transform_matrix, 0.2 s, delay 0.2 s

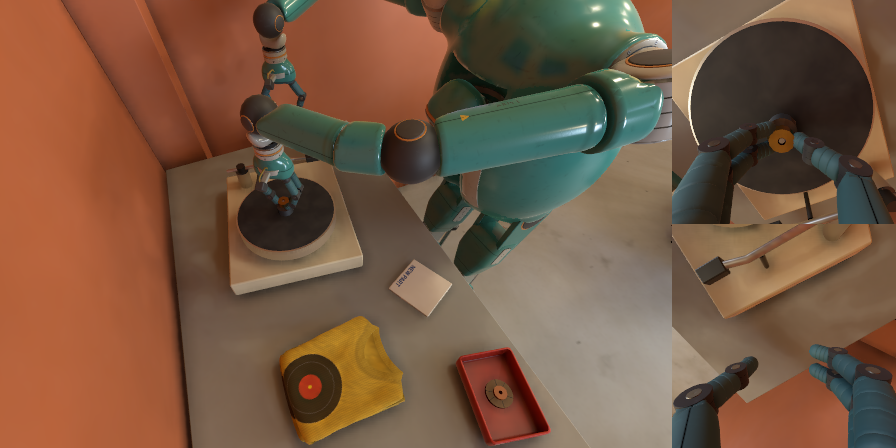R 421 -391 921, 0 -1 -100, 86 -51 0, 56, tips 0 -37 146, 12 36 147, -12 35 147. L 523 -92 873, 0 -1 -100, 80 -59 0, 16, tips 0 17 145, 12 -17 146, -12 -16 146. Base. Camera 573 471 1447, -19 -60 -78, -93 37 -5
right matrix: 0.512 0.859 -0.004 0.421 0.859 -0.512 -0.008 -0.391 -0.009 0.001 -1.000 0.921; gripper: 0.056; thumb: 0.000 -0.037 0.146; index: 0.012 0.036 0.147; middle: -0.012 0.035 0.147
left matrix: 0.594 0.804 -0.002 0.523 0.804 -0.594 -0.009 -0.092 -0.008 0.004 -1.000 0.873; gripper: 0.016; thumb: 0.000 0.017 0.145; index: 0.012 -0.017 0.146; middle: -0.012 -0.016 0.146
base: 0.000 0.000 0.000

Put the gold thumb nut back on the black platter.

right matrix: 0.512 0.859 -0.004 0.421 0.859 -0.512 -0.008 -0.390 -0.009 0.001 -1.000 0.921; gripper: 0.055; middle: -0.012 0.036 0.147
left matrix: 1.000 0.001 -0.001 0.521 0.001 -1.000 0.000 -0.093 -0.001 0.000 -1.000 0.872; gripper: 0.001; thumb: 0.000 -0.002 0.136; index: 0.012 -0.001 0.139; middle: -0.012 -0.002 0.140
